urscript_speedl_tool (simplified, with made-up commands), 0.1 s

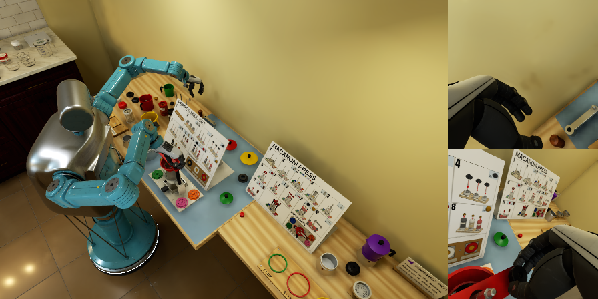R -220 971 780, 0 100 1, 95 0 -33, 19, tips 14 31 123, 23 64 124, 6 65 124. L -164 993 1315, 0 100 1, -75 1 -66, 33, tips 15 -23 124, 24 -71 125, 7 -71 125. Base. Camera 1199, 0 75 67, 100 0 0

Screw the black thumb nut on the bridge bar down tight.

right: speedl(in_tool([-0.009, 0.008, 0.002, -0.06, -0.01, 0.41]), a=5)
right: rq_move(245)
right: set_thumb([0.000, 0.000, 0.000])
right: set_index([0.000, 0.000, 0.000])
right: set_middle([0.000, 0.000, 0.000])
left: speedl(in_tool([0.000, 0.000, 0.000, 0.00, 0.00, 0.00]), a=5)
left: rq_move(168)
left: set_thumb([0.000, 0.000, 0.000])
left: set_index([0.000, 0.000, 0.000])
left: set_middle([0.000, 0.000, 0.000])
set_base([0.000, 0.000, 0.00])
